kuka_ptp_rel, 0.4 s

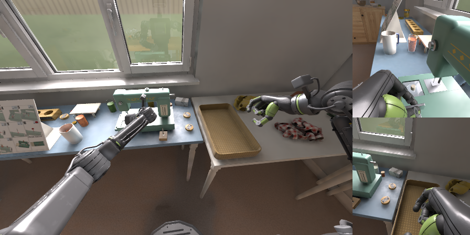R joints 12 65 20 123 -100 84 -132, 417 -328 320, 9 49 -87, 98 -18 0, 25, tips 17 19 106, 16 75 108, 6 43 74, -10 40 66, -21 39 60. L joints 58 7 -58 54 -4 -91 145, 687 184 108, 65 4 -76, 6 -100 0, 0, tips 17 -38 124, 16 -52 126, 6 -45 62, -10 -43 56, -22 -42 51. Torso joints 421. Base. Camera 106 -11 636, 73 -8 -68, -11 -99 0

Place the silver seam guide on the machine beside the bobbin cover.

R: PTP_REL {A1 0.01, A2 0.03, A3 0.01, A4 0.13, A5 0.00, A6 0.02, A7 0.12}
R: GRIP(25.4)
L: PTP_REL {A1 1.14, A2 -2.42, A3 0.29, A4 -6.54, A5 -0.42, A6 3.27, A7 1.01}
L: GRIP(0.1)
L: SET_thumb({thumb_x 1.2, thumb_y -0.4, thumb_z -0.2})
